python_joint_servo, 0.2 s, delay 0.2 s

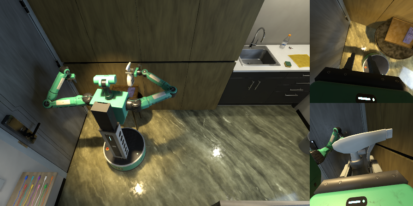R joints 89 57 -78 121 -17 26 -66, 491 -47 1181, 3 100 -1, 100 -3 1, 51. L joints 105 107 -62 128 -74 116 -142, 287 531 1120, 22 6 -97, 27 -96 0, 40. Torso joints 559. Base. Camera -874 -617 2374, 62 12 -78, 17 -99 -2
right.servo_j([1.547, 0.994, -1.356, 2.109, -0.299, 0.453, -1.160])
right.gripper.move(0.051)
left.servo_j([1.837, 1.876, -1.083, 2.226, -1.296, 2.016, -2.476])
left.gripper.move(0.040)
torso.move(0.559)
base.move(0.000, 0.000, 0.000)

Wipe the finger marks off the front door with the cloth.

right.servo_j([1.539, 0.995, -1.355, 2.112, -0.302, 0.450, -1.163])
right.gripper.move(0.046)
left.servo_j([1.818, 1.886, -1.076, 2.231, -1.299, 2.002, -2.481])
torso.move(0.564)
